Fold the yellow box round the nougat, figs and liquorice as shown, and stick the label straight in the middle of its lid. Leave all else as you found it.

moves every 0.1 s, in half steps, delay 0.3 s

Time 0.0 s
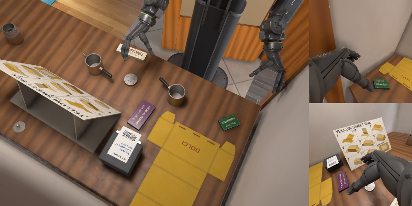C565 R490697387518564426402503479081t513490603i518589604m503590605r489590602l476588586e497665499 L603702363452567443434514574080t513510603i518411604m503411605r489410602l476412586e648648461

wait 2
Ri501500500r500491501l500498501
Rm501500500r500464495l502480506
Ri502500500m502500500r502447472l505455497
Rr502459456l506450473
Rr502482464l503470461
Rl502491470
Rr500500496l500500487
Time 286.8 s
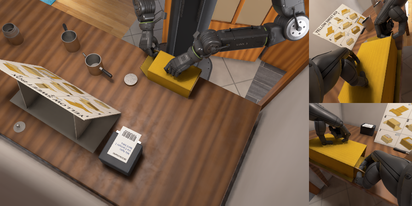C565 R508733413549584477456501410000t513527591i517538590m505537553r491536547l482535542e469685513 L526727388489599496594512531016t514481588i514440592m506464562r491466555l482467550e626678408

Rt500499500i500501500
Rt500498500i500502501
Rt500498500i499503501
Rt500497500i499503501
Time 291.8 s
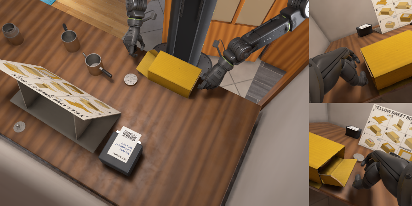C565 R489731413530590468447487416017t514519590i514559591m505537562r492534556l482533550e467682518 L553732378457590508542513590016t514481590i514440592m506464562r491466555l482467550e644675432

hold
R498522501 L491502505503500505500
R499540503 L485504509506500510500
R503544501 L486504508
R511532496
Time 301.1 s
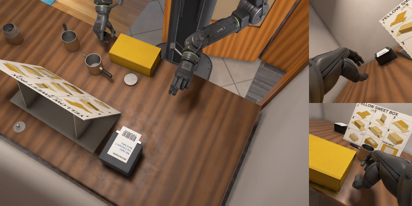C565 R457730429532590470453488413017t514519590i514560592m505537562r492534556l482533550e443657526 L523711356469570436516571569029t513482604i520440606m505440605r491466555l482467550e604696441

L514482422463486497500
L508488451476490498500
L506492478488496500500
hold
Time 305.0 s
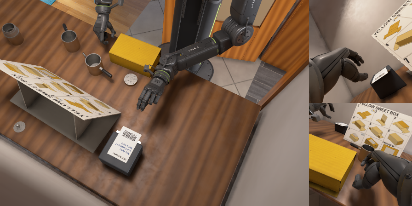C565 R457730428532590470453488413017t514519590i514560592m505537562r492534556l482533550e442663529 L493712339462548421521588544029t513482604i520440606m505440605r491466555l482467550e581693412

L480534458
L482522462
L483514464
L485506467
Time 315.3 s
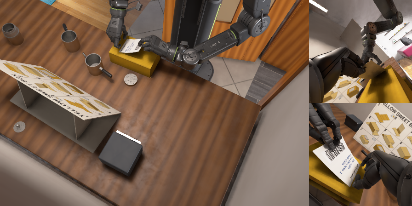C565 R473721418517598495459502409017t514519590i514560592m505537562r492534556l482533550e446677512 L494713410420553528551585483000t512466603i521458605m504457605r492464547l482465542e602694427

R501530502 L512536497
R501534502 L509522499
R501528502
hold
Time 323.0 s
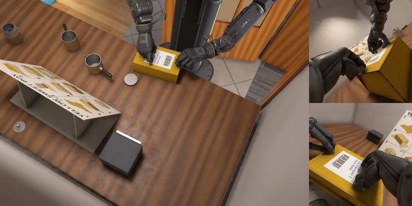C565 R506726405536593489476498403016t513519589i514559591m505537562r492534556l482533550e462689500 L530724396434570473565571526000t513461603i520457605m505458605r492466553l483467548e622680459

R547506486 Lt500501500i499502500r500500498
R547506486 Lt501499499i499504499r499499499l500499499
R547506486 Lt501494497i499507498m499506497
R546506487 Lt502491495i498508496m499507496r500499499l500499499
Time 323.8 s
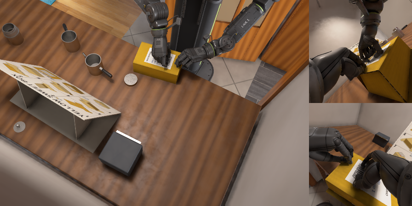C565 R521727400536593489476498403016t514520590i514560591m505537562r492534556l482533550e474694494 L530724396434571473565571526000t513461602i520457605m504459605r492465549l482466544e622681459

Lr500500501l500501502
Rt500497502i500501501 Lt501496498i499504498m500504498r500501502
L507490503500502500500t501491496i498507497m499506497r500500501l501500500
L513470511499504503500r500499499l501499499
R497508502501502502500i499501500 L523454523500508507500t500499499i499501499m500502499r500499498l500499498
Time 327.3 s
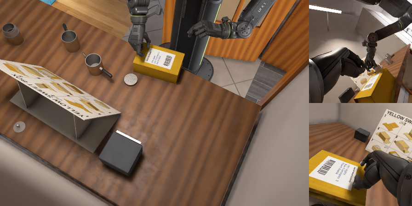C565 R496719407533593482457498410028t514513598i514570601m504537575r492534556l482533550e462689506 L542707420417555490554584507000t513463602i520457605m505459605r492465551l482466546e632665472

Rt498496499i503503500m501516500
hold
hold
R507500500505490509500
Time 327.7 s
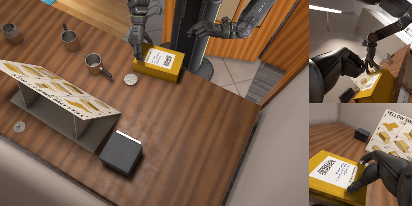C565 R496719407533593482457498410081t514491604i519588605m505586606r492534556l482533550e462689506 L542707420417555490554584507000t513463602i520457605m505459605r492465551l482466546e632665472

R513504499509482518500
R518508499511478522500
R515510498510480520500
R513514499509484515500
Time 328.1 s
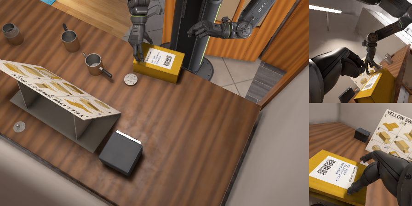C565 R497719407531594485460498408081t513489603i520587605m505590605r492534556l482533550e462689504 L542707421417555490554584507000t513463602i520457605m505459605r492465551l482466546e632665472

R509516499506488510500
R504522500
R501524502
R492518507501502502500
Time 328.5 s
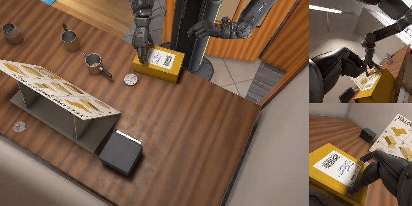C565 R499721407522597493471500404081t513489603i520587605m506590605r492534556l482533550e462690499 L542707420417555490554584507000t513463602i520457605m505459605r492465551l482466546e632665472

R480514514501506502500e488494514
R468512517503510501500m498498501
R457510521503514498500m496497502
R450506525503514498500m496494502
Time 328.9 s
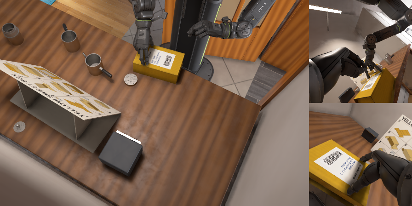C565 R499723408520598493472499404081t513489603i520587605m508592604r492534556l482533550e461689500 L542707421417555490554584507000t513463602i520457605m505459605r492465551l482466546e632665472

R447506529503516498500m495493502
R445506528503516498500t499501500m495491502
R445508528504514500500m495490502
R447508525504514500500t499501500m494490502
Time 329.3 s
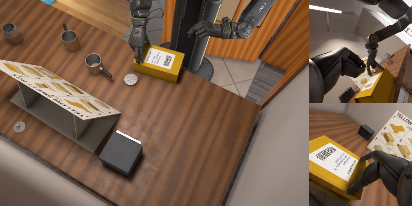C565 R492724411519598492466499406081t514489603i520587605m509595604r492534556l482533550e458687505 L542707420417555490554584507000t513463602i520457605m505459605r492465551l482466546e632666472

R451508523504512500500m494491502
R454508521503510498500m494491503
R461506516503508498500t501500500m494492503
R472490512t500499500 Lt500501500
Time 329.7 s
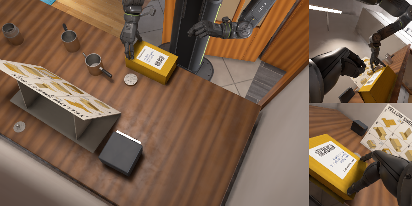C565 R484724415518598490459498409081t513490603i520588605m507591604r492534556l482533550e454683511 L542707421417555490554584507000t513463602i520457605m505459605r492465551l482466546e632666472

R485472507
R492456502
R498448501m501501499e481490488
R501462502m503505498
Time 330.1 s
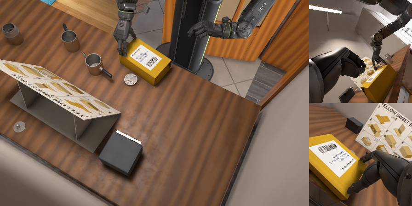C565 R478722418518598490455499411081t513489603i520588605m503586606r492534556l482533550e452681513 L542707421417555490554584507000t513463602i520457605m505459605r492465551l482466546e632666472

Rm504506498
hold
hold
hold
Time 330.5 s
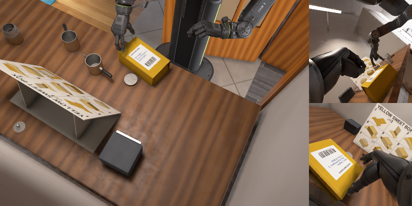C565 R477715418519598490455500411081t512489603i520588605m503587606r492534556l482533550e449680512 L542707421417555490554584507000t513464602i520457605m505459605r492465551l482466546e632665472

R458494509493508492500t500501501i500501500
R418490519488516484500
R388484527482522478500m500499500 Lt501500500
R379484531481522476500
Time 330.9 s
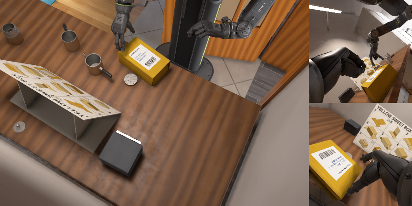C565 R476715418520597490454500411081t512489603i520588605m505589605r492534556l482533550e448678513 L542707420417555490554584507000t513464602i520457605m505459605r492465551l482466546e632665472

R377484532478524476500
R378484529478524476500
R379484528480524475500 Lm500501499
R379484528481524476500
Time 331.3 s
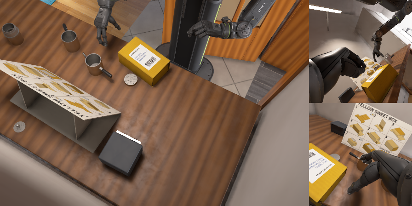C565 R456712423531592476442498418081t512490604i520589605m505588605r492534556l482533550e439663525 L541707421417555490554584507000t513463602i520457605m505459605r492465551l482466546e632666472

R383488526482522478500
R387496526484522481500
R398510521486520485500
R408522518489518490500
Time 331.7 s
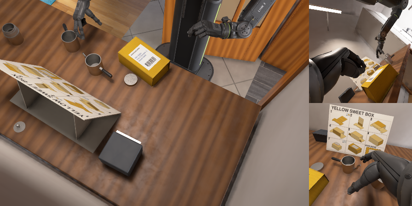C565 R435709427540583461431499427081t512490604i520589604m505588605r492534556l482533550e433647531 L541707421417555490554584507000t513464602i520457605m505459605r492465551l482466546e632666472

R419536513494514494500
R431544509498512497500
R454534504500508500500
hold
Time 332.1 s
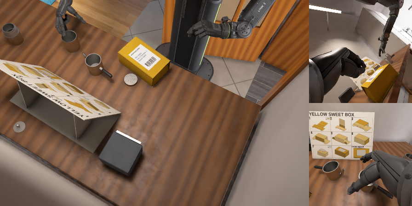C565 R419712430542577451424500435081t512490604i520589604m505588605r492534556l482533550e429641529 L541707421417555490554584507000t513464602i520457605m505459605r492465551l482466546e632665472

hold
hold
Lt500499500
hold
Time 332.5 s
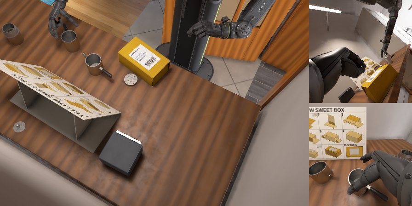C565 R413717431540576450422500437081t512490604i520589604m505588605r492534556l482533550e428642527 L541707421417555490554584507000t513464602i520457605m505459605r492465551l482466546e632665472

hold
hold
R503500498
hold
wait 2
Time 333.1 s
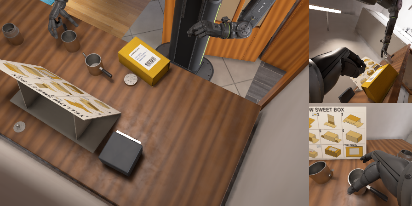C565 R413717431540577450422500438081t512490604i520589604m505588605r492534556l482533550e428642527 L541707421417555490554584507000t513463602i520457605m505459605r492465551l482466546e632665472

R503518501
R503536501
R502546499
R502546499
R502542499
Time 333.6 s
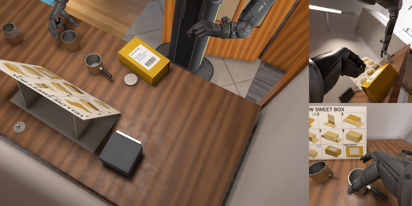C565 R413719431540577450422500437081t512490604i520589604m505588605r492534556l482533550e429644526 L541707421417555490554584507000t513463602i520457605m505459605r492465551l482466546e632665472

R500536500
R502524499
R502512499
hold
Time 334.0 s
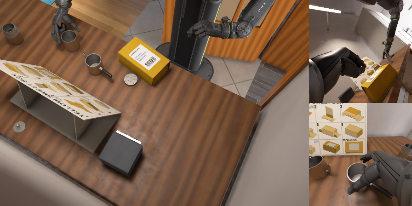C565 R413726430540576450422500437081t512490604i520589604m505588605r492534556l482533550e429649524 L541707421417555490554584507000t513463602i520457605m505459605r492465551l482466546e632665472

hold
hold
Rt500502501i500496501m500496501
Rt500508501i500490501m500491500
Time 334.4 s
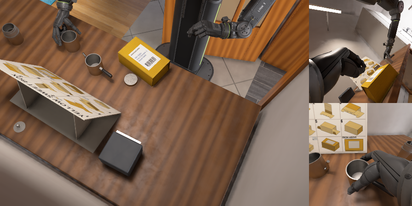C565 R413729430540577450422500437081t512490604i520589604m505588605r492534556l482533550e430650523 L541707421417555490554584507000t513463602i520457605m505459605r492465551l482466546e632665472

Rt500512501i500487500m500488500
Ri500490500m500489500
Rt500496500i500502500m500499500
Rt500502501i499497501m500497500r500500499l500500499
Rt501510502i499494501m500494500r500500497l500500498
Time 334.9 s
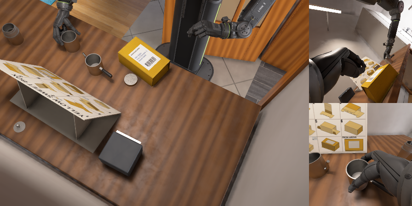C565 R413729430540577450422500437071t512496604i520579605m505579605r492534556l482533550e430650523 L541707421417555490554584507000t513463602i520457605m505459605r492465551l482466546e632665472

Rt501522502i499487500m500488499l501500498
Rr500500497l501501498
Rt500516501i500489500l501501498
Ri500488500m500488499r500500498l500500498
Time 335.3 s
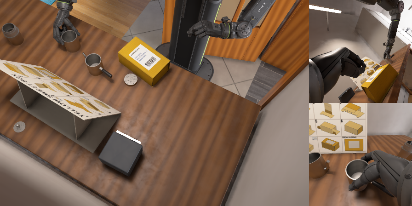C565 R413729430540577450422500438064t513499606i519576606m505576605r492534554l482533549e430650523 L541707421417555490554584507000t513463602i520457605m505459605r492465551l482466546e632665472

Rr500500498l500500498
Ri499489500r500500498l500500498
hold
Rm499490499r500500498l500501498
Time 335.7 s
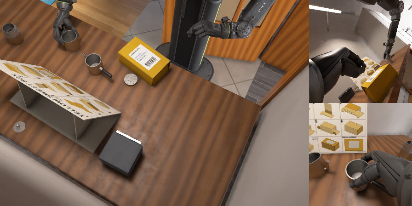C565 R413729430540577450422500438061t513502606i520575606m506575605r492534551l482533546e430650523 L541707421417555490554584507000t513463602i520457605m505459605r492465551l482466546e632665472

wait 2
R503474498r500501499l500501499
R507446496
R516422492500498500500
R527412486500496500500
R544412476500494500500r499501499
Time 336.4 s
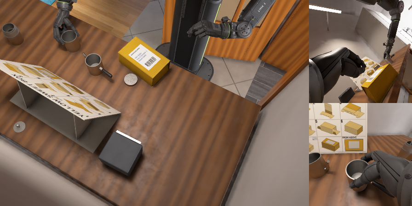C565 R413727430540577450422500438061t513502606i520575606m505575606r492534548l482535543e430649525 L541707421417555490554584507000t513463602i520457605m505459605r492465551l482466546e632666472

R561418466500494500500e504486514
R583432452500494500500e510516505
R601446442500492500500
R616464433497492499500
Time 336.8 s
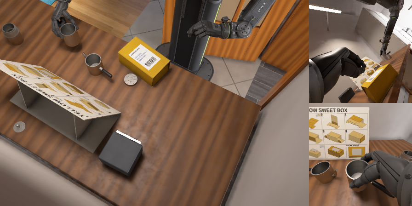C565 R418712427541577451423500436061t513502606i520575606m505575606r492535547l482535543e430644529 L541707421417555490554584507000t513463602i520457605m505459605r492465551l482466546e632666472

R625476428497490499500
R633486423499490498500t499515501m501490499
R637492421500490500500
R640496419500490500500
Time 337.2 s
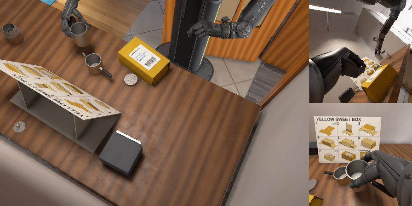C565 R436704418543577453426500433061t513502606i520575606m505575606r491536547l482535543e435656526 L541707421417555490554584507000t513463602i520457605m505459605r492465551l482466546e632665472

R641496420500490500500
R641498420500490500500e570592402
R639498421500490500500e574580398
R638498420497490499500e580568396
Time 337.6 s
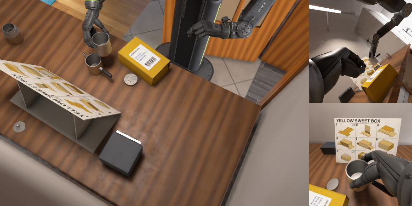C565 R459703404546577455430500429061t512502606i520575606m506575606r491536547l482535543e445676513 L541707421417555490554584507000t513463602i520457605m505459605r492465551l482466546e632665472

R639498421499490498500e584556396
R639498421500490500500e587544397
R638500422500492500500e591534399
R634504424500492500500e590524404
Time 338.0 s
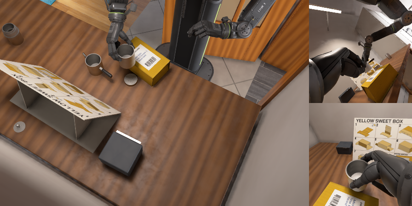C565 R483703390548577458434500425061t512502606i520575606m506575606r491536547l482535543e459689495 L542707420417555490554584507000t513463602i520457605m505459605r492465551l482466546e632665472

R629508427500492500500e586514414
R617518435500492500500t501515501e580506427
R602530444e570500442
R579544457499496498500
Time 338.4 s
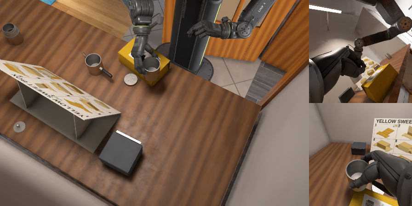C565 R507704377550577460438500422061t512502606i520575606m506575606r491536547l482535543e474694478 L542707420417555490554584507000t513463602i520457605m505459605r492465551l482466546e632665472

R557558471
R532574483
R513580495
R503560501500500500500
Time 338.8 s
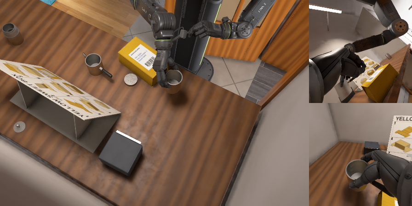C565 R525709367551577462440500420061t512502606i520575606m506575606r491536547l482535543e485693469 L542707420417555490554584507000t513463602i520457605m505459605r492465551l482466546e632665472

R498534504
hold
hold
hold
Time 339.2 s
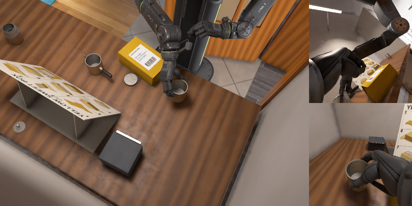C565 R528720365552577462441500419061t512502606i520575606m506575606r491536547l482535543e488694470 L542707420417555490554584507000t513463602i520457605m505459605r492465551l482466546e632665472

hold
Rt502514501i498489500
hold
R495498503
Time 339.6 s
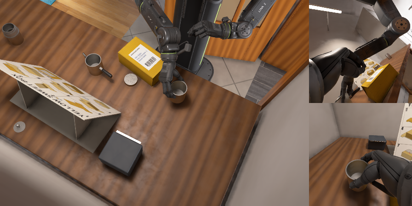C565 R528721365552577462441500419061t512502606i520575606m506575606r491536547l482535543e488694470 L542707420417555490554584507000t513463602i520457605m505459605r492465551l482466546e632665472

hold
hold
Rt499515501i499490500
R499498503
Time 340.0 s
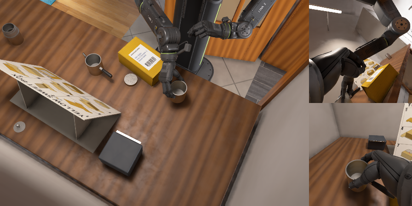C565 R527721366552577462441500419061t514501606i519575606m505574606r491536547l482535543e488694470 L542707420417555490554584507000t513463602i520457605m505459605r492465551l482466546e632665472

hold
hold
R499516503
R498532501
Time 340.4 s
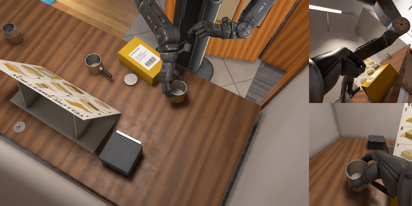C565 R527721366552577462441500419061t513501606i519575606m505574606r491536547l482535543e488694471 L542707420417555490554584507000t513463602i520457605m505459605r492465551l482466546e632665472

R498540501
R499536503
R499524503
hold
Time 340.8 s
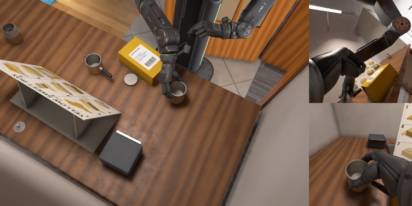C565 R527725366552577462441500419061t513501606i519575606m505574606r491536547l482535543e488694471 L542707420417555490554584507000t513463602i520457605m505459605r492465551l482466546e632665472

hold
hold
Rt499511501i500493500m500493499
Rt500504501i500497500m500498500
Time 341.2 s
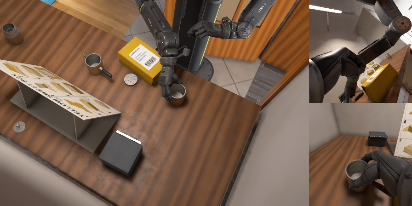C565 R527729366552577462441500419061t513501606i519575606m505574606r491536547l482535543e489694471 L542707420417555490554584507000t513463602i520457605m505459605r492465551l482466546e632665472

Rt500499500i500501500m500501500
Ri499501500m500501500
Rt501500500i499502500m500501500 Lt500501500
Rt500499500i500502500m500502500 Lt500501500
Rt500497499i500507500m500507500r500500501l500499501 Lt500500499
Rt500494498i501509499m500512499r500498503 Lt500499500
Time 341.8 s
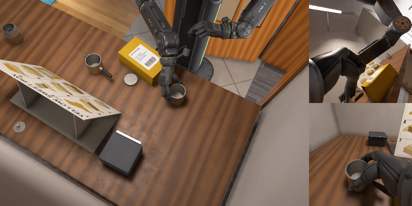C565 R527729366552577462441500419066t513498606i519577606m505577606r491536547l482535543e489694471 L542707420417555490554584507000t513463602i520457605m505459605r492465551l482466546e632665472

Rt500494498i500507499r500499505l500498504
Rt500495499i500504499m500505500r500499503l500499503
Rt500497499m500501500r500500502l501499504
Rt500499500r500500502l501500503
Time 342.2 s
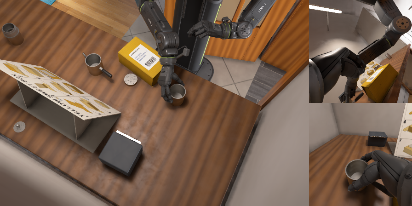C565 R527729366552577462441500419081t513493604i520586605m505587605r491534550l482534544e489694471 L542707420417555490554584507000t513463602i520457605m505459605r492465551l482466546e632665472

Rl501500503
Rr500500502
Rr500500502
hold
hold
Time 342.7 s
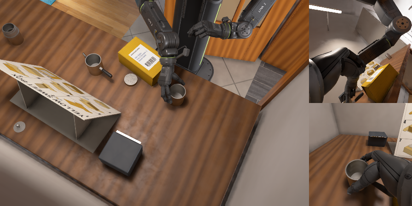C565 R527729366552577462441500419081t513490604i520588605m505588605r491534554l482533550e489694471 L542707420417555490554584507000t513463602i520457605m505459605r492465551l482466546e632665472

hold
R497474502e487498498
R494448506
R487426510
R482418517
R468418528500498500500
